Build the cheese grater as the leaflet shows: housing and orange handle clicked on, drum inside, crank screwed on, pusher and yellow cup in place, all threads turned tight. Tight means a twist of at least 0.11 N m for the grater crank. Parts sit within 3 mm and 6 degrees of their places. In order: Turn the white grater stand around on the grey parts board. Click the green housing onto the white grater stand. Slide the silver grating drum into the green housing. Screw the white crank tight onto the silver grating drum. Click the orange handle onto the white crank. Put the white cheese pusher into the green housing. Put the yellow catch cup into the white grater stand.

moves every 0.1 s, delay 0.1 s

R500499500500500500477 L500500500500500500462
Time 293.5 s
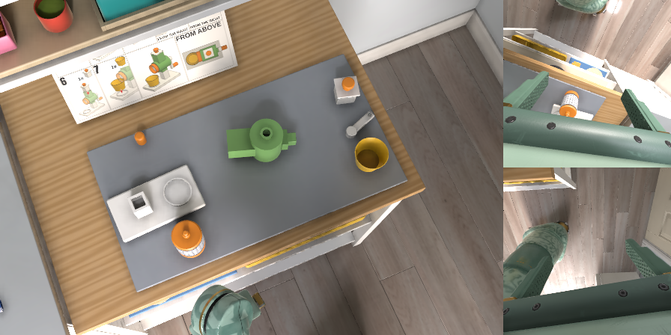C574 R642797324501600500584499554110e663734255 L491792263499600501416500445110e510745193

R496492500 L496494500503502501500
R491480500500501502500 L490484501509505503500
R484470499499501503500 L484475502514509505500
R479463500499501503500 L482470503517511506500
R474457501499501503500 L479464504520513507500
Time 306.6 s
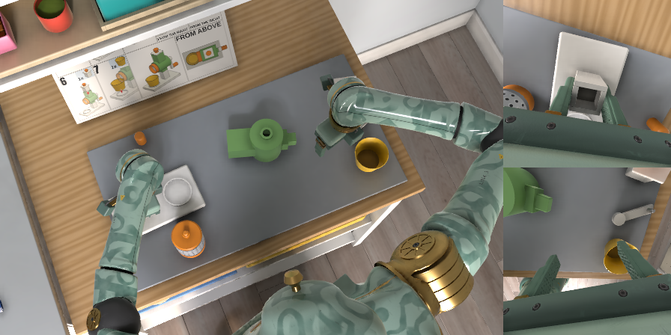C574 R550831364501600501580499561087e617768340 L438848331483598493457499590038e441788263

hold
R488496508498497500500 L500492500
R476492517497493500500 L500484500
R465489522496491500500 L500475501
R460488523495489500500 L501469501
R454486524495486500500 L501476501
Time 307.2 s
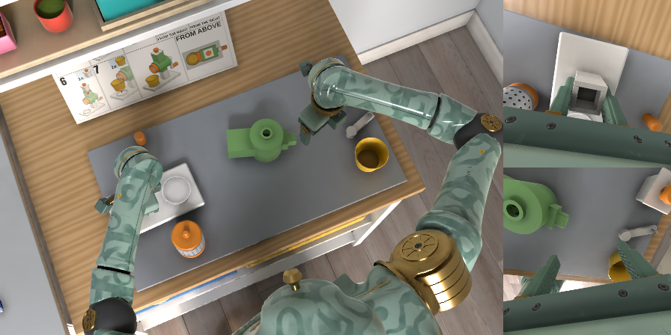C574 R539828371501600495573502568087e607773344 L438842330483598492457499590038e440788262

R448486524495483499500
R442490520496480498500 L500496500
R440495513497476498500
R443504500498472496500
R448513488500469495500e433508489
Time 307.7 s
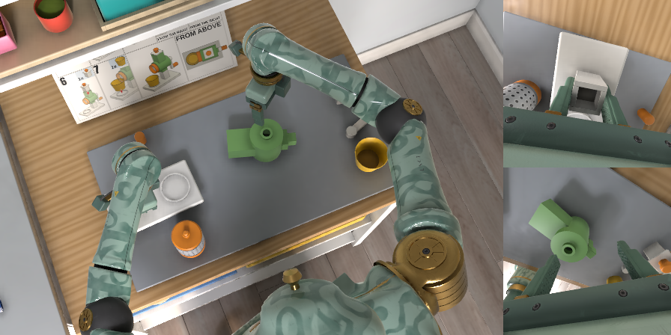C574 R510824382508599487544508589087e572775353 L438839331483598493457499590038e439786263

R458520479503470494500e449513484
R469523473504473493500e465515483
R480522473505477493500
R486517476505482494500
R493509486503490497500
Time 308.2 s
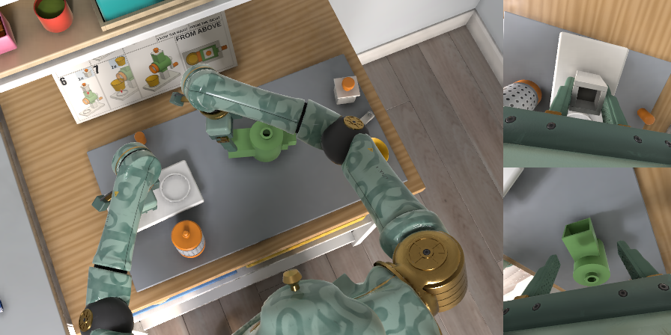C574 R492834370525597499497502600087e547781346 L438839331483598493457499590038e439786263

hold
hold
hold
hold
hold
R501499498
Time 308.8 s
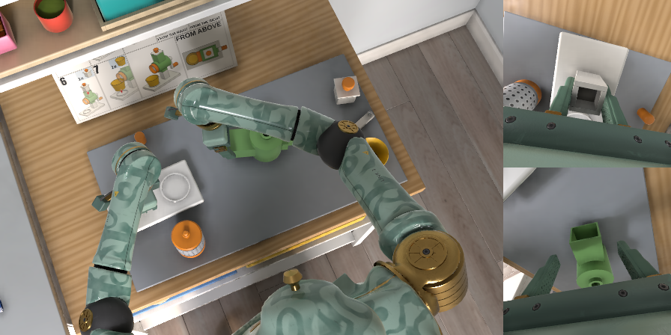C574 R491836368526597502491500600087e545782344 L438838331483598493457499590038e439786263

L502496499
hold
R501499499 L501497499
hold
R501501499
R505513500
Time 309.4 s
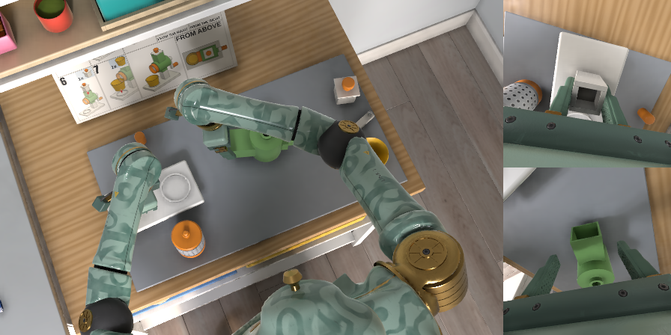C574 R491836368526597502492500600087e545782344 L438838330483598493457499590038e439786262

R509525500501500499500
R511530500
R509529500
R508524500500501500500
R506519499
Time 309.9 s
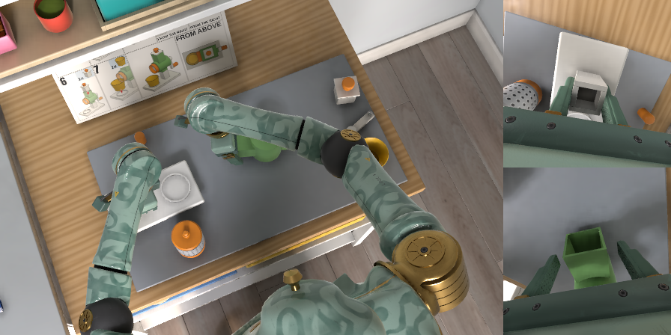C574 R495849368527596502492500600087e547788342 L438838330483598493457499590038e439786262

R503510499
hold
hold
R501499500500500500460
R501499500500500500460
R500499499500500500460
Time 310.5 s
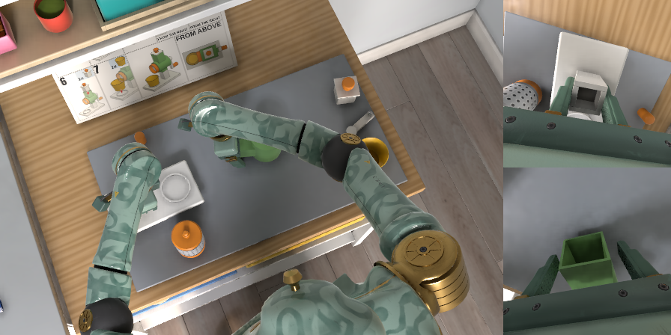C574 R496853368527596502492500600078e548790340 L438838330483598493457499590038e439786262

R500499499500500500460
R500499499500500500490
R501499499500500500490
R501499499500500500490
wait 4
R500486500 L495495500502492499500
R500474500500499501500 L489493500504483499500
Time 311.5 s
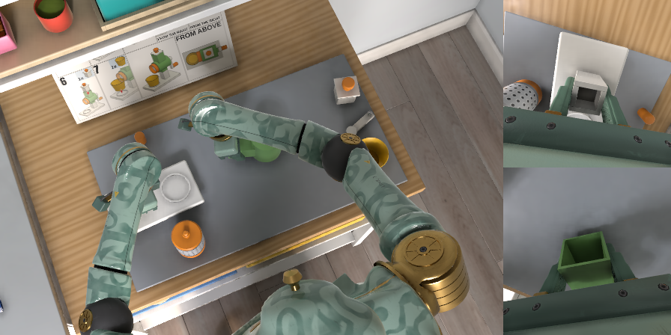C574 R496853368527596502492500600052e548790340 L438838330483598493457499590038e439786262

R501470500499499504500 L484492500505477499500
R502474499497498508500 L483492500506475498500
R502478497494497514500 L482491501506472498500
R503480494492495520500 L481490501506469498500
R505476488491494525500 L483490502506469498500
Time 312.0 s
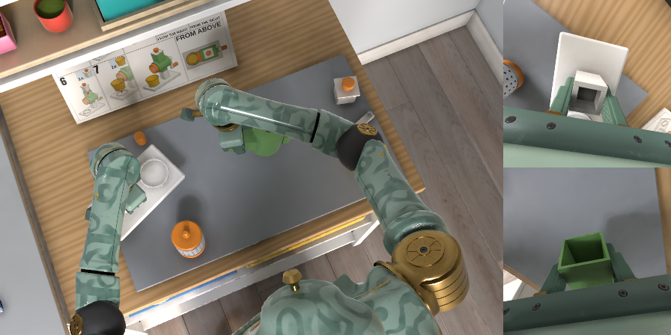C574 R496840368515599499489503599052e556787345 L430836331488599495424494564038e435785261

R508469481491493527500 L484491501506468498500
R510464474491492527500 L487492501505468498500
R511464470491492525500e547507490 L489492502505468497500
R511467471492494521500e540507488 L493493503505468497500
R510473475494496516500 L497494503505467497500
